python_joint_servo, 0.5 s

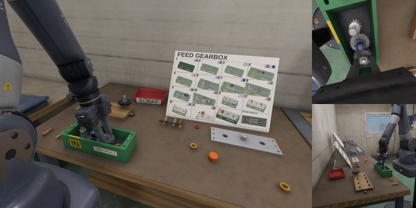R joints -9 24 127 -26 33 116, 321 -12 57, 2 -23 -97, 100 9 0, 31. Torso joints 542. Base. Camera -19 -273 394, 85 24 -48, 28 -96 2
arm.servo_j([-0.154, 0.416, 2.214, -0.451, 0.570, 2.020])
arm.gripper.move(0.031)
torso.move(0.542)
base.move(0.000, 0.000, 0.000)

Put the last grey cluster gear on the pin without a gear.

arm.servo_j([-0.153, 0.419, 2.214, -0.455, 0.567, 2.024])
arm.gripper.move(0.041)
